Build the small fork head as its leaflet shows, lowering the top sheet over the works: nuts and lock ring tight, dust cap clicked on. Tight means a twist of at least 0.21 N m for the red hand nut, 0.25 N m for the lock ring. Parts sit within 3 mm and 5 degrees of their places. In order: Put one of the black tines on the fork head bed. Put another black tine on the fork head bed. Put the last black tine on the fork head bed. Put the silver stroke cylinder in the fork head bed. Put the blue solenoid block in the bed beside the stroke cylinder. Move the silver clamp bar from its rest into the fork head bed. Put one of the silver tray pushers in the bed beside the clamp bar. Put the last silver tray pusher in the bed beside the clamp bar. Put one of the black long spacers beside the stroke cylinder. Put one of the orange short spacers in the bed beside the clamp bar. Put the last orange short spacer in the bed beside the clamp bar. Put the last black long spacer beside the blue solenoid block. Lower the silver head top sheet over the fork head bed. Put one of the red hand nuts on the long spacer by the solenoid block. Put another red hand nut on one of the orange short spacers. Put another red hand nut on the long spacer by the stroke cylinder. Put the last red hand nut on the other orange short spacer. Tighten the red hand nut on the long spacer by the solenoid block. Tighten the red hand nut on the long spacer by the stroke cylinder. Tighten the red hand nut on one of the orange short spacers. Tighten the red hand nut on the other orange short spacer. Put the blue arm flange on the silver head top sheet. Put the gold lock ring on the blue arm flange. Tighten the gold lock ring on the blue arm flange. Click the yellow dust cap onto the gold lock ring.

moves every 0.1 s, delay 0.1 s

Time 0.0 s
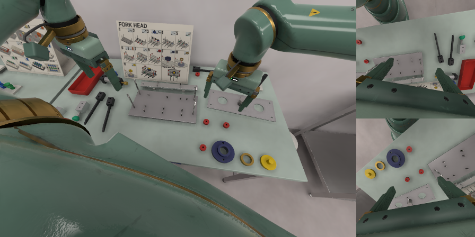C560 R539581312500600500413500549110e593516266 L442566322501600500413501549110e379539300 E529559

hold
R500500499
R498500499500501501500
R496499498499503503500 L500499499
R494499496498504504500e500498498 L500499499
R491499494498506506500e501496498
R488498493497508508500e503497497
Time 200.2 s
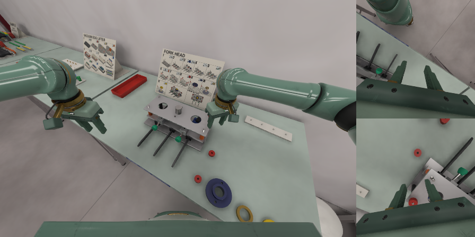C549 R542606325500600500408500462048e605548291 L426590313500600500401500516047e370533266 E500549

R499521463499475500500
R499529469499475500500
R500535479500477500500
R500537487500479500500
R500532493500485500500
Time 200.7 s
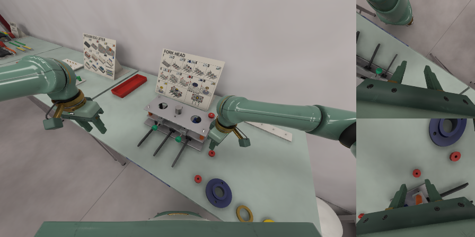C549 R542622312500600500432500427048e609559286 L426590313500600500401500516047e370533266 E500549

R500524497500491500500e498519495
R499512499
R500504499500499500500
hold
hold
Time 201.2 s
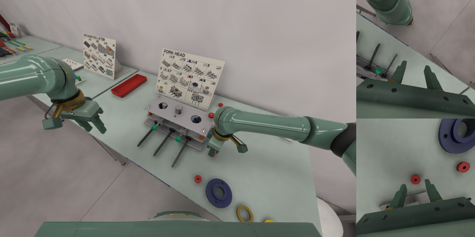C549 R541628311500600500439500421048e608564285 L426590313500600500401500516047e370533266 E500549

R500499500
hold
hold
R500499500
hold
R500499500
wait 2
R500508499500498500500
R500516499500497500500
R501519499500497500500
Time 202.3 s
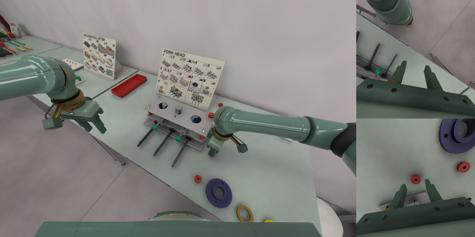C549 R541630311500600500440500420048e608566284 L426590313500600500401500516047e370533266 E500549

R501517499501498500500
R500514499
R500510499
hold
R500501500
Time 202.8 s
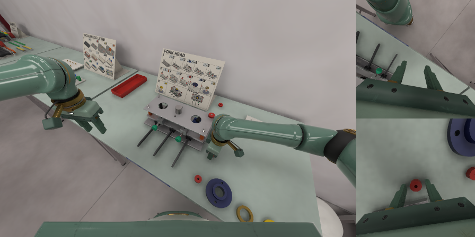C549 R542638310500600500442500419048e607570283 L426590313500600500401500516047e370533266 E500549

hold
R500500500500500500460
R500500499500500500460
R500500499500500500464
hold
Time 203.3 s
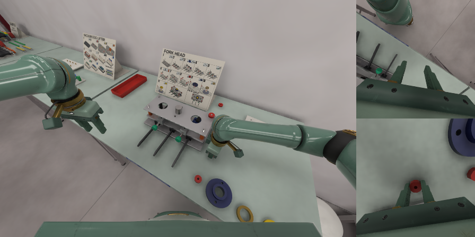C549 R542638311500600500442500419027e607570283 L426590313500600500401500516047e370533266 E500549

R500493500
R500481500
R500474500
R500474499
R500481499
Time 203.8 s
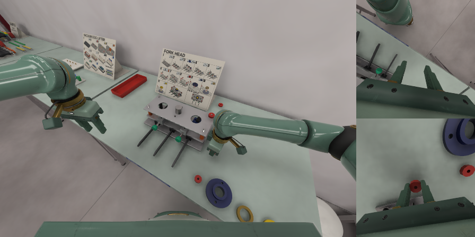C549 R541629310500600501442500419027e608565284 L426590313500600500401500516047e370533266 E500549

R500490500
hold
hold
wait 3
R500501499
hold
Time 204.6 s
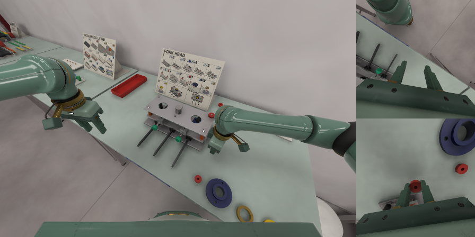C549 R541626311500600500442500419027e608563285 L426590313500600500401500516047e370533266 E500549

hold
hold
R500486500
R500472500
R500459499
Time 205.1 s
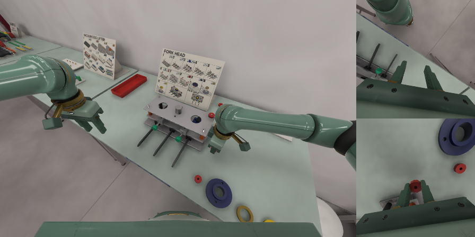C549 R541621310500600501442500419027e609560286 L426590313500600500401500516047e370533266 E500549

R500452499
R500450500
R501453500
R501463500
R500474499
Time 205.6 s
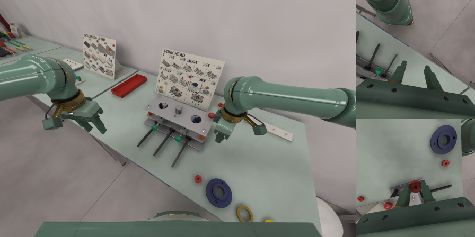C549 R542599310500600501442500419027e610547288 L426590313500600500401500516047e370533266 E500549

R500486500
hold
R500499500
hold
B500500501
B502501508
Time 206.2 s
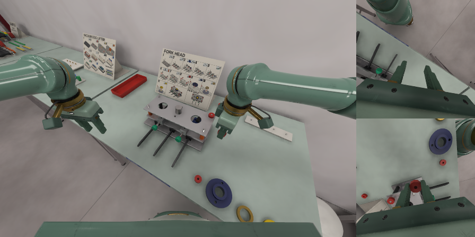C549 R541594310500600500442500419027e610542288 L426590313500600500401500516047e370533266 E500549

B505504520
B509508534
B512512548
B514515560
R499500500500500499500 B516516567
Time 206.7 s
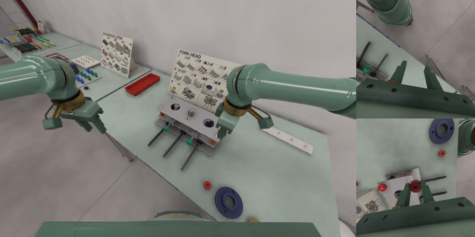C549 R541594310500600500442500419027e610542288 L426590313500600500401500516047e370533266 E500549

B517517572
B518518575
B518518574
R499499499 B517517570
B515515562
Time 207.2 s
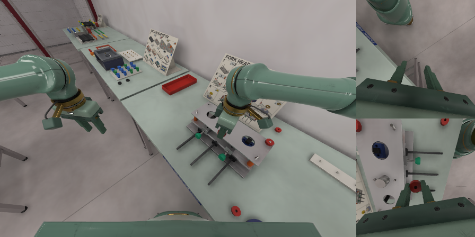C549 R541594310501600500442500419027e613542284 L426590313500600500401500516047e373533268 E500549

B513512551
B510509538
B506505524
B502502510
hold
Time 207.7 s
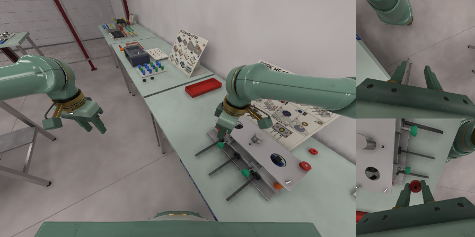C549 R541594310501600500442500419027e610541288 L426590313501600500401501516047e371533266 E500549

hold
hold
hold
hold
hold
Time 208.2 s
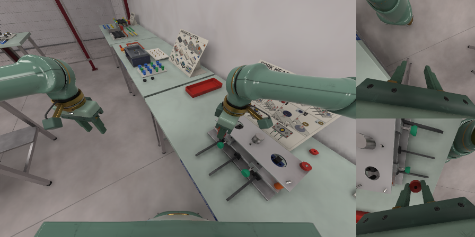C549 R541594310500600500442500419027e610542289 L426590313500600500401500516047e370533266 E500549

R504501510500504500500
R507503522500508500500
R510505534500512500500
R513507541500515500500
R514507544501516500500
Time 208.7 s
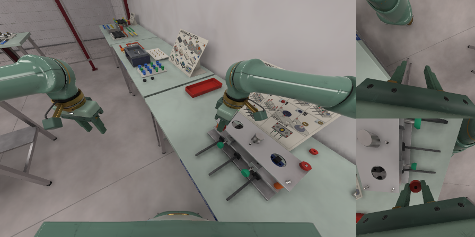C549 R546596324500600499429500429027e609543290 L426590313500600500401500516047e370533266 E500549

R514507544501516500500
R513508542501516500500
R512511538501514500500
R509512528501510500500
R505512517501505500500
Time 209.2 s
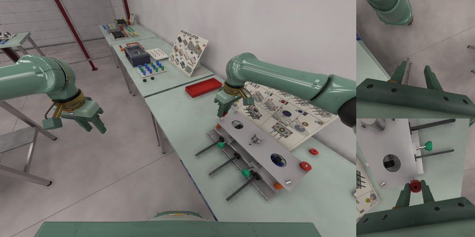C549 R552602344500600499414500450027e603545293 L426590313500600500401500516047e370533266 E500549

R502507507
hold
hold
hold
hold
R503501494
